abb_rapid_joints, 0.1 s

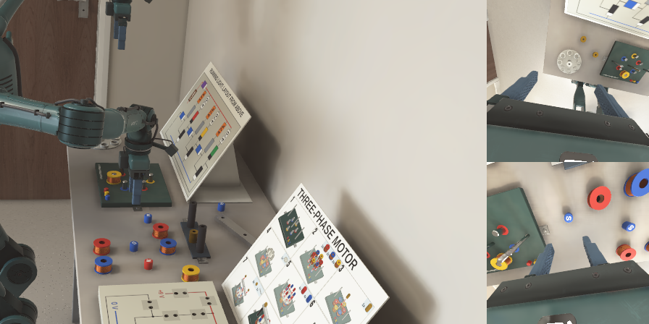R joints 98 44 -110 106 92 -75 62, 443 -185 79, 0 0 -100, -1 -100 0, 56. L joints 142 54 -127 89 118 -99 28, 448 348 333, 0 0 -100, 0 -100 0, 110. Torso joints 343. Base. Camera 188 -1735 896, 30 86 -41, 95 -27 13
T_ROB_R: MoveAbsJ [97.9,43.8,-109.6,106.0,91.8,-74.8,61.7], vmax, fine, tool0;
T_ROB_R: g_MoveTo 56.0;
T_ROB_L: MoveAbsJ [142.3,54.0,-126.6,89.2,118.0,-98.9,27.9], vmax, fine, tool0;
T_ROB_L: g_MoveTo 110.0;
Set_torso [343.2];
Set_base [0.0,0.0,0.0];

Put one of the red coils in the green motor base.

T_ROB_R: MoveAbsJ [98.2,46.5,-110.1,98.5,94.2,-75.5,51.0], vmax, fine, tool0;
T_ROB_L: MoveAbsJ [142.3,53.8,-126.5,89.0,118.1,-99.1,27.8], vmax, fine, tool0;
Set_torso [340.8];
Set_base [-0.1,-0.2,0.0];
